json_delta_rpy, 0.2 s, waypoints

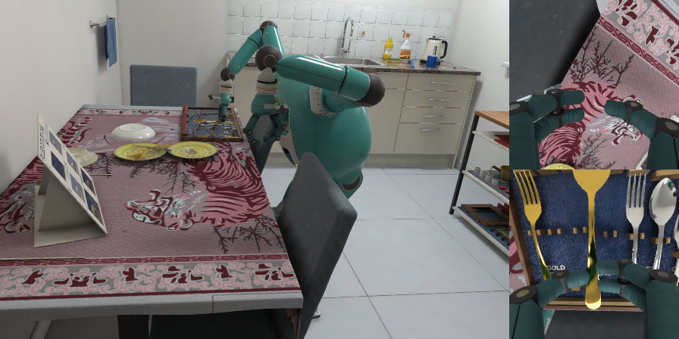R 272 -463 64, 10 6 -99, -19 -98 -8, 7, tips 0 -14 130, 12 10 130, -12 11 130. L 401 498 289, 0 0 -100, 94 34 0, 21, tips 0 20 130, 12 -18 130, -12 -18 130. Base. Camera 805 1587 690, -31 -87 -38, -95 31 6

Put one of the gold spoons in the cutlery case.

{"right": {"position": {"x": -18.3, "y": -17.4, "z": -14.7}, "rotation": {"roll": 0.2, "pitch": -0.9, "yaw": 2.0}, "grip": 0.00, "thumb": {"thumb_x": 0.0, "thumb_y": 2.3, "thumb_z": -1.9}, "index": {"index_x": 0.0, "index_y": -2.6, "index_z": -1.7}, "middle": {"middle_x": 0.0, "middle_y": -3.5, "middle_z": -1.6}}, "left": {"position": {"x": 0.3, "y": 0.0, "z": -0.1}, "rotation": {"roll": 0.1, "pitch": 0.0, "yaw": 0.0}, "thumb": {"thumb_x": 0.0, "thumb_y": 0.5, "thumb_z": 0.0}, "index": {"index_x": 0.0, "index_y": -0.1, "index_z": -0.1}, "middle": {"middle_x": 0.0, "middle_y": -0.1, "middle_z": -0.1}}, "base": {"forward": 0.1, "left": 0.0, "turn_left": 0.0}}
